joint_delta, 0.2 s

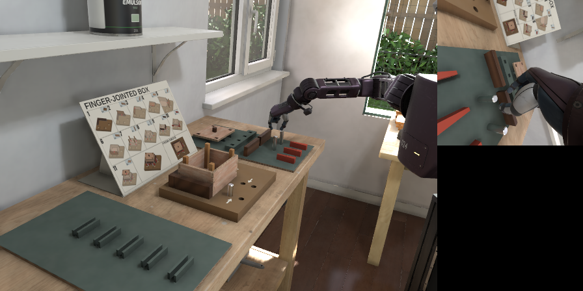R joints 112 109 -118 112 54 -53 11, 359 -523 106, -2 -34 -94, 100 -6 0, 15, tips 13 20 105, 13 59 106, 5 37 62, -8 34 56, -18 33 50. Torso joints 710. Base. Camera 614 817 549, -2 -93 -37, -100 0 5

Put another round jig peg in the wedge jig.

R499500495500495505504501t500499500i500501500m500500500r500500500l500500499 B500500500
